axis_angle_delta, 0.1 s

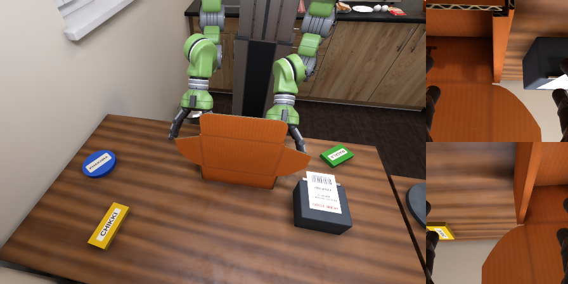R 573 -74 115, 55 8 -83, -13 99 1, 126, tips 19 -74 147, 18 74 147, -18 74 146, -18 -74 146. L 543 179 94, 71 12 -69, -17 99 0, 125, tips 19 71 147, 18 -71 147, -18 -71 147, -18 71 147. Base. Camera 945 148 597, -59 -26 -76, -35 93 -4

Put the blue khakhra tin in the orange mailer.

right position: -0.5 -6.1 0.7; rotation: 0.07 0.94 -0.33 6.0; thumb: 0.0 0.0 0.0; index: 0.0 0.0 0.0; middle: 0.0 0.0 0.0; ring: 0.0 0.0 0.0
left position: -0.6 0.2 1.0; rotation: -0.16 0.99 0.01 4.5; gripper: 11.9; thumb: 0.0 -0.3 0.0; index: 0.0 0.5 0.1; middle: 0.0 0.4 0.1; ring: 0.0 -0.5 0.1
base: 0.0 0.0 0.0
